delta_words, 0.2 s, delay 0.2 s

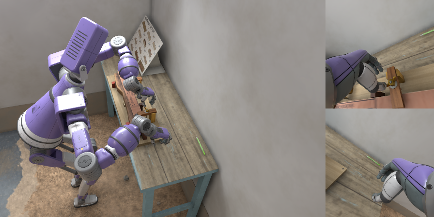R 67 1134 859, 0 100 0, 95 -1 32, 44, tips 15 17 124, 24 76 125, 6 76 125, -10 40 66. L -5 1173 1174, 0 100 0, -82 0 -58, 32, tips 15 -25 124, 24 -71 125, 6 -71 125, -10 -40 65. Base. Camera 2107, 5 72 70, 100 -7 0

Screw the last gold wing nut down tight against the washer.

R right 0 open 1t500500500i500500500m500500500r500500499 L left 1 near 13 cw 17 open 5t500503501i500499500m500499500r500500501 B500500500
